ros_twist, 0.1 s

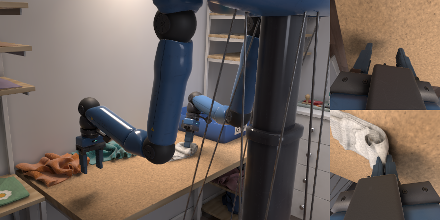R 444 -263 41, -12 35 -93, 28 -88 -37, 9. L 439 267 92, 0 0 -100, 0 -100 0, 54. Base. Camera -562 879 615, 69 -68 -26, -70 -72 1

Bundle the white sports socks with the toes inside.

right_twist: {linear: {x: 0.002, y: 0.049, z: 0.059}, angular: {x: -0.52, y: -0.14, z: -0.27}}
right_gripper: {position: 0.005}
left_twist: {linear: {x: 0.000, y: 0.000, z: 0.000}, angular: {x: 0.00, y: 0.00, z: 0.00}}
left_gripper: {position: 0.054}
cmd_vel: {linear: {x: 0.000, y: 0.000}, angular: {z: 0.00}}
